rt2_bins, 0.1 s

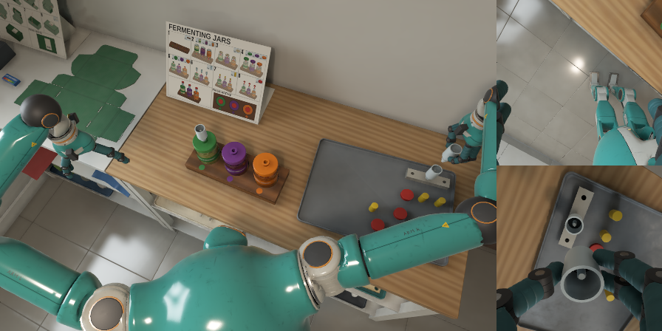R 279 -712 226, -1 1 -100, -100 10 1, 25, tips 0 -21 145, 12 21 147, -12 21 146. L 397 272 341, 0 0 -100, 0 -100 0, 126, tips 0 75 145, 12 -74 147, -12 -74 147. Base. Camera -80 -97 1088, 46 -3 -89, -19 -98 -7

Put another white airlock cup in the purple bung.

0 133 146 131 128 128 132 235 128 128 128 128 128 128 128 128 128 128 128 128 128 128 128 0 128 128 128 128 128 128 128 128 128 128 128 128
